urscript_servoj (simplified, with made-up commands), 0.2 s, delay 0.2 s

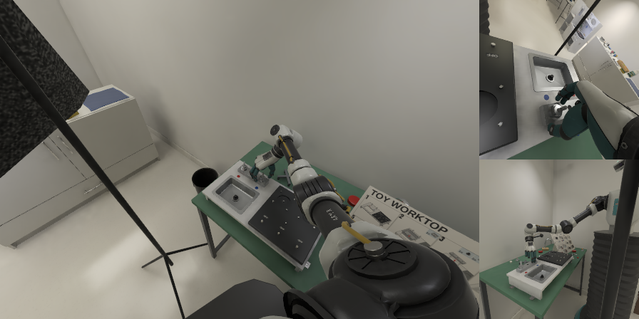R joints 39 32 50 61 -92 -89, 497 -421 907, 0 0 -100, 34 94 0, 50, tips 15 14 124, 24 79 125, 7 79 125, -10 41 66, -22 39 60. Torso joints 462. Base. Head -30 44. Camera 63 -47 1568, 62 -36 -70, -50 -87 0
servoj([0.6753, 0.5597, 0.8669, 1.0728, -1.6103, -1.5504])
rq_move(122)
set_thumb([0.015, 0.014, 0.124])
set_index([0.024, 0.079, 0.125])
set_middle([0.007, 0.079, 0.125])
set_ring([-0.010, 0.041, 0.066])
set_little([-0.022, 0.039, 0.060])
set_torso([0.462])
set_base([0.000, 0.000, 0.0000])
set_head([-0.5250, 0.7673])

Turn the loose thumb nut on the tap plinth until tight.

rq_move(151)
set_thumb([0.015, 0.020, 0.124])
set_index([0.024, 0.072, 0.125])
set_middle([0.007, 0.073, 0.125])
set_ring([-0.010, 0.040, 0.066])
set_little([-0.021, 0.039, 0.060])
set_base([0.000, 0.000, 0.0003])
set_head([-0.5225, 0.7673])
